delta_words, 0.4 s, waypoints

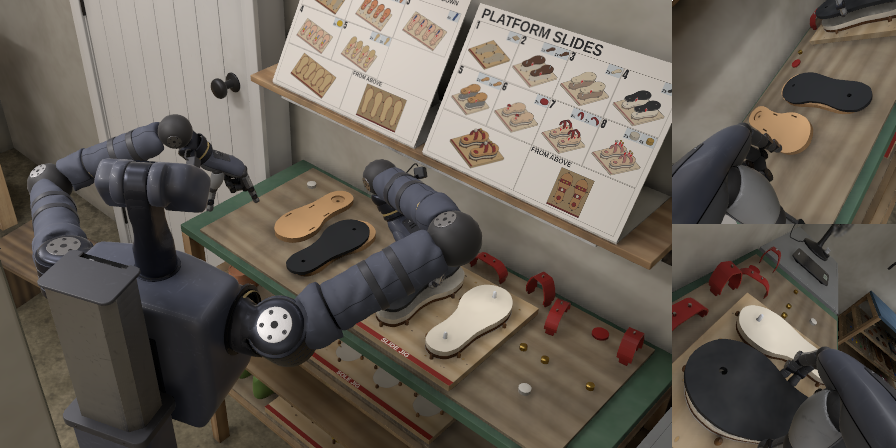R 162 1108 1337, 1 100 0, 68 0 -73, 71, tips 15 4 125, 24 91 125, 7 88 125, -10 43 56, -22 41 51. L -248 1070 1546, 0 100 0, -96 0 -29, 63, tips 15 6 124, 15 -100 125, 6 -43 74, -10 -41 66, -22 -39 60. Base. Camera 1991, -1 59 81, 100 1 0

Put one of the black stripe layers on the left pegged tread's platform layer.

R right 2 down 2 near 3 cw 2 close 15t501508500i500495500m500498500r500500500l500500500 L right 0 open 1t500500500i500500500m500500499r500500500l501500500 B500500500
